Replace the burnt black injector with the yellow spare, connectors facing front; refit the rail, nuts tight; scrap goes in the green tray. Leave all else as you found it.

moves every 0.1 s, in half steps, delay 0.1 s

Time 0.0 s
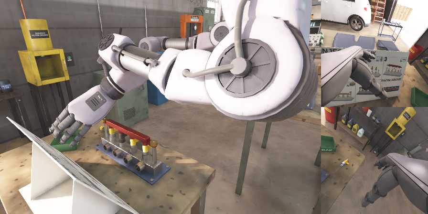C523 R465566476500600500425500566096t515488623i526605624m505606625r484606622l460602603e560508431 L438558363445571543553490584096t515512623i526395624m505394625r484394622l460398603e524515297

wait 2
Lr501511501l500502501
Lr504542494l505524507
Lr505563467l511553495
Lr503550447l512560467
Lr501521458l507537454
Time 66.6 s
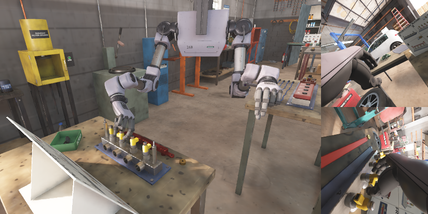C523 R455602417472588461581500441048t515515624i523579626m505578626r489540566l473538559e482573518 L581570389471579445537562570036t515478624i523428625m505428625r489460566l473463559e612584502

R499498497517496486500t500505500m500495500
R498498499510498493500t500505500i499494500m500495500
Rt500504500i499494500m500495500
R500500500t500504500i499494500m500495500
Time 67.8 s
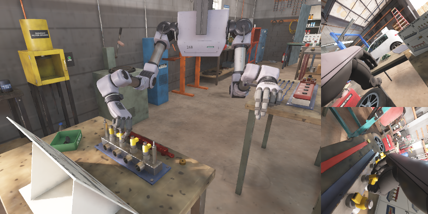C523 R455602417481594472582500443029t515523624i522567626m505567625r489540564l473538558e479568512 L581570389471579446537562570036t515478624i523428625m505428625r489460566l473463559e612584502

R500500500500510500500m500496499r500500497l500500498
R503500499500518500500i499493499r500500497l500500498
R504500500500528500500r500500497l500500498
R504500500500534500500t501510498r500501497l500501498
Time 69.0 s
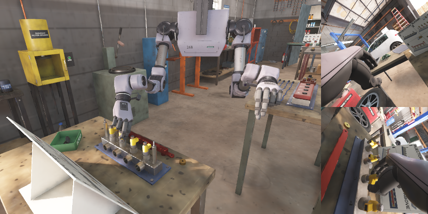C523 R456602417468594488535500407029t514523624i522567626m505567625r488543556l472540551e493575515 L581570389472579446537561570036t515478624i523428625m505428625r489460566l473463559e612584502

R503500497499538502500
R503500497501536503500
R503500497502538501500
R503500497500538500500
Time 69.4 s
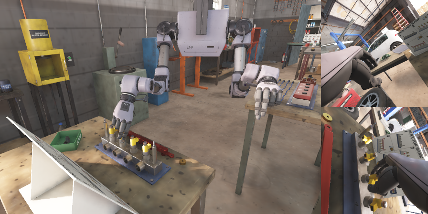C523 R456602417466594497508500400029t514523624i522567626m505567625r488543556l472540551e501575513 L581570389472579445537562570036t515478624i523428625m505428625r489460566l473463559e612584502

R502500496499538502500
R502500496499536502500
R502500496500536500500
R502500496502538501500
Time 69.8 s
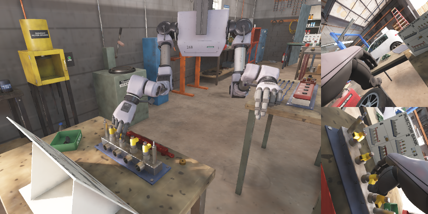C523 R457602417467594506480500402028t514523624i522567626m505567625r488543556l472540551e506573510 L581570389472579445537562570036t515478624i523428625m505428625r489460566l473463559e612584502

R502500496502538501500
R502500496499538502500
R499500497499536502500
R501500498500536500500
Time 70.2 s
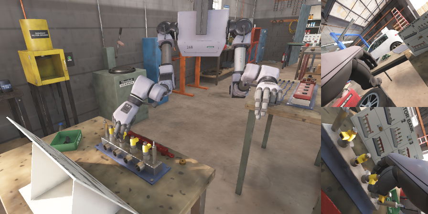C523 R457602416470594516454500411029t514523624i522567626m505567625r488543556l472540551e508570506 L581569389472579445537562570036t515478624i523428625m505428625r489460566l473463559e612584502

R502500496500530500500
R501500498502522501500t502509498i499494498m500497499
R498498499502512501500t501503500i500498500m500499500
Rt500499500i500501500m500501500
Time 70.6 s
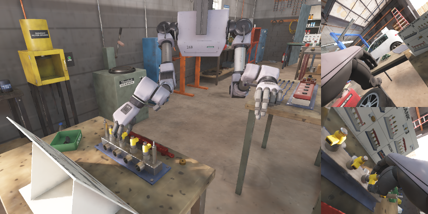C523 R458602416474594522436500423029t514523624i522567626m505567625r488543556l472540551e509566501 L581570389471579445537562570036t515478624i523428625m505428625r489460566l473463559e612584502

R500498500
R500498500500500500500t500499500i500501500m500501500
Ri500501500m500501500
Rt500497500i500503500m500503500
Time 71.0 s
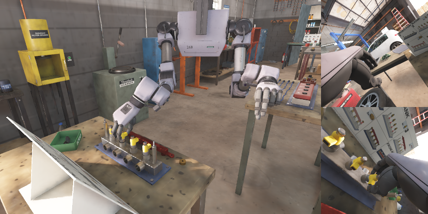C523 R457601416474594523434500425032t515521625i522569626m505568625r488543556l472540551e509565501 L581570389471579446537562570036t515478624i523428625m505428625r489460566l473463559e612584502

Rt500494500i501508500m500507500r500499503l500499502
Rt500494500i501509500m500508500r500498506l500498505
R500486500t500497500i501506500r500497507l501498506
R500464500t500503500i500499500m500499500r500498506l500499505
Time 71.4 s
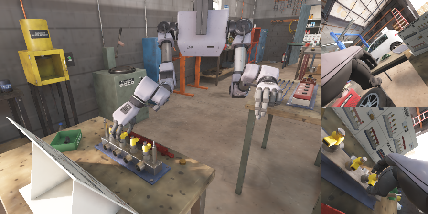C523 R457601416474594523434500425044t515516625i523576626m505574625r488542559l473539553e509565501 L581570389471579446537562570036t515478624i523428625m505428625r489460566l473463559e612584502

R504440500496496500500i500497499m500498500r500499504l500500503
R508428502489490499500i500497499r500500503l500500502
R514436504484482497500
R516456503479476497500
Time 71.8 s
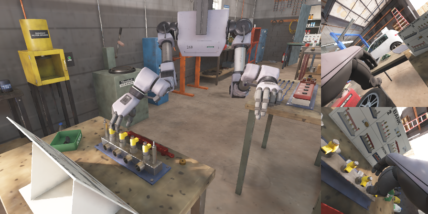C523 R458590416473595518437497423041t515519625i523575625m505574625r489540565l473538558e510565501 L581569389471579446537562570036t515478624i523428625m505428625r489460566l473463559e612584502

R518472504475474497500
R518478504475474497500
R517480506476474495500
R515480505476474495500
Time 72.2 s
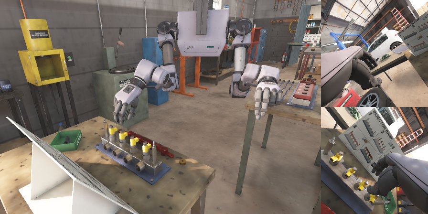C523 R462583416474597497452484414040t515519625i523574625m505574625r489540566l473538559e513571507 L581570389471579446537561570036t515478624i523428625m505428625r489460566l473463559e612584502

R515480505475472497500
R516480503475472497500
R516482503475474497500
R516480503473474496500
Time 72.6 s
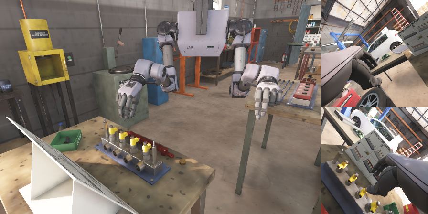C523 R466578416479595475469470410040t515519625i523574625m505574625r489540566l473538559e513576515 L581570389471579446537561570036t515478624i523428625m505428625r489460566l473463559e612584502

R515482505473472496500
R514482502476472495500
R514482502476474495500
R514480502475474497500
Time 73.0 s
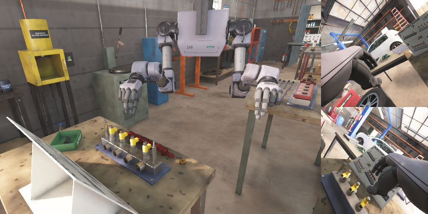C523 R469574416488588455486454413040t515519625i523574625m505574625r489540566l473538559e509581522 L581570389471579446537561570036t515478624i523428625m505428625r489460566l473463559e612584502

R514484504478476496500
R510488502482482496500
R504494500488488497500
R503498499
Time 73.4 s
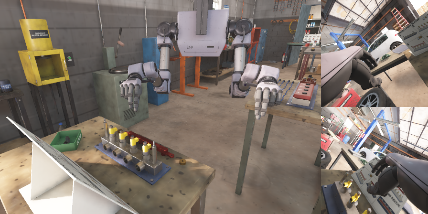C523 R472570416498580440498440420040t515519625i523574625m505574625r489540566l473538559e503583529 L581570389471579446537561570036t515478624i523428625m505428625r489460566l473463559e612584502

hold
hold
hold
B500501495
B501505484
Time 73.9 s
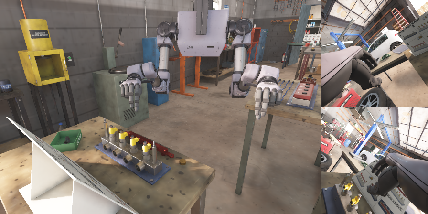C523 R473570416500579438500438421040t515519625i523574625m505574625r489540566l473538559e501584530 L581570389471579446537562570036t515478624i523428625m505428625r489460566l473463559e612584502

B501510468
B502514453
B502517441
B503519432
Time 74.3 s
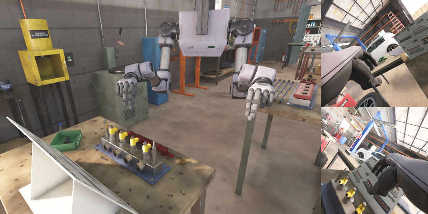C523 R465570423495579439493438421040t515519625i523574625m505574625r489540566l473538559e502584534 L571569387467579448542561567036t515478624i523428625m505428625r489460566l473463559e610584497

B503521427
B504521428
B503520432
B503517439
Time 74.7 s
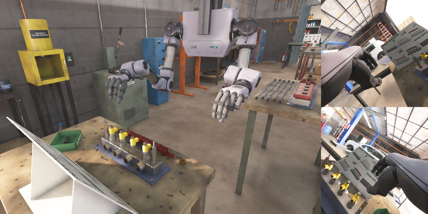C523 R447570443483579441477438425040t515519625i523574625m505574625r489540566l473538559e507584544 L543570386457579456555561556036t515478624i523428625m505428625r489460566l473463559e605584486

B502514449
B501511462
B501506478
hold
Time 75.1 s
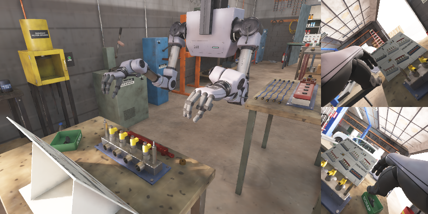C523 R437570460474579444466438429040t515519625i523574625m505574625r489540566l473538559e511584550 L523570389451579463563561547036t515478624i523428625m505428625r489460566l473463559e599584478

hold
hold
hold
hold
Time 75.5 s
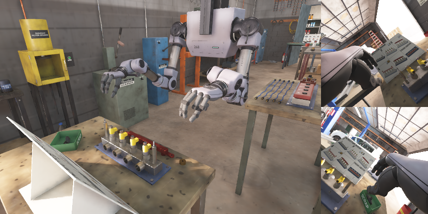C523 R436570461473579445465439429040t515519625i523574625m505574625r489540566l473538559e512584551 L521570389450579464564561546036t515478624i523428625m505428625r489460566l473463559e598584477

hold
R506512496502500492500t500501500m500499500 L493512506507500499500t500501500i500499500m500499500
R513524491503500484500t501506499i500498500m500497499r500500499 L488524512516500499500
R517534486506502477500t500501500i500499500m500499500r500500501 L481534518525500498500
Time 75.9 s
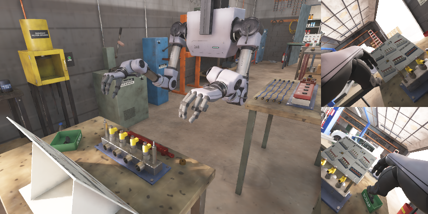C523 R437572461476580445463440429039t515519625i523574625m505574625r489540566l473538559e512584550 L520571390451580467564560548036t515479624i523427625m505427625r489460566l473463559e598584477

R522542486507502470500r500500501 L476542522529500498500
R523546484506502468500 L474548523532500497500
R523550484506502468500t500499500 L474550523535500496500
R525550483509502467500r500500499 L474550523535500496500
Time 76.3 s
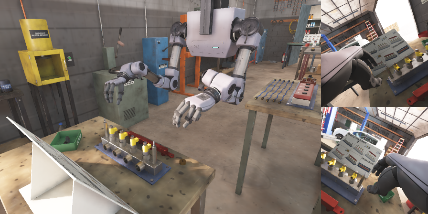C523 R442581458493586449450453427037t515521625i523573625m505573625r489540567l473538559e514583547 L515581395452586485565546560037t515479624i523427625m505427625r489460566l473463559e594584479

R526550481509500467500 L474548523534500498500
R525548483506500468500 L475550526534500498500
R524548482506502468500 L475552526535500496500
R524552482509502467500 L473552525535500496500
